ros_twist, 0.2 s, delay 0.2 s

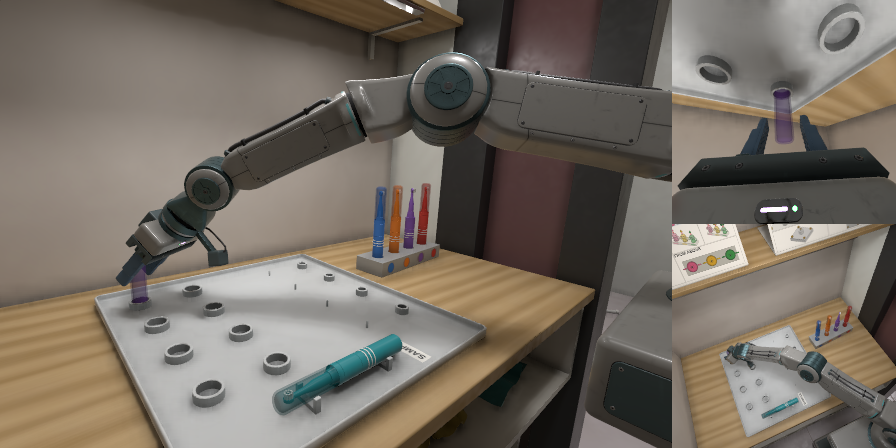R 757 500 68, 57 40 -72, -58 82 0, 45. Base. Camera 102 627 284, 73 -65 -21, -66 -75 3

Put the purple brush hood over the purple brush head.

twist: {linear: {x: 0.000, y: 0.000, z: 0.000}, angular: {x: 0.00, y: 0.00, z: 0.00}}
gripper: {position: 0.045}
cmd_vel: {linear: {x: 0.000, y: 0.000}, angular: {z: 0.00}}
